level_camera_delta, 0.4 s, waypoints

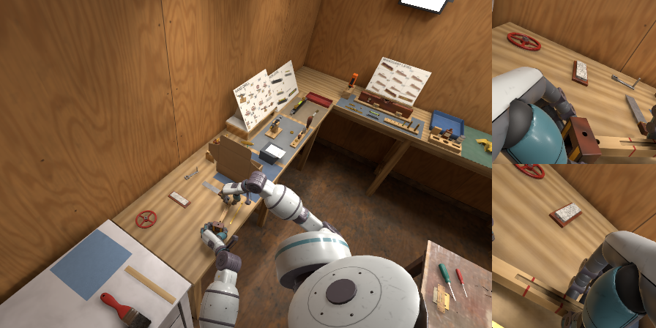R 37 1134 808, 1 100 7, -93 -2 37, 14, tips 21 40 153, 30 74 155, 6 75 154. L -20 1158 657, 22 55 80, 97 -1 -26, 50, tips 22 -22 153, 30 -92 154, 6 -92 154. Base. Camera 1191, 8 72 69, 99 -11 0

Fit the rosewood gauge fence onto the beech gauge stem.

R485511493490490503486t504533487i499477490m501489495 L500500500500500500485t503466492i500521495m500512497 B500500500
